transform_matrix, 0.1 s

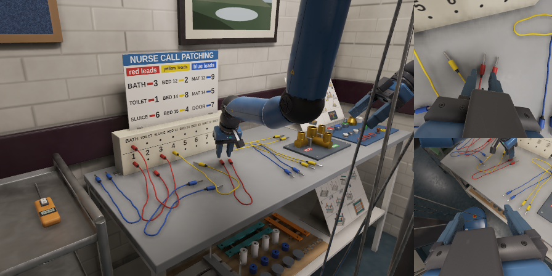R 285 34 1042, -6 68 -73, 100 9 0, 94. L 452 443 835, 37 15 -91, 37 -93 0, 30. Base. Camera -560 358 1269, 93 14 -35, 15 -99 0
right matrix: -0.067 0.996 -0.063 0.285 0.728 0.092 0.679 0.034 0.682 0.000 -0.731 1.042; gripper: 0.094
left matrix: 0.851 0.369 0.374 0.452 0.336 -0.929 0.153 0.443 0.404 -0.005 -0.915 0.835; gripper: 0.030
base: 0.000 0.000 0.000

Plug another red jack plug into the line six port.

left matrix: 0.849 0.369 0.378 0.454 0.337 -0.929 0.150 0.445 0.407 0.001 -0.913 0.825
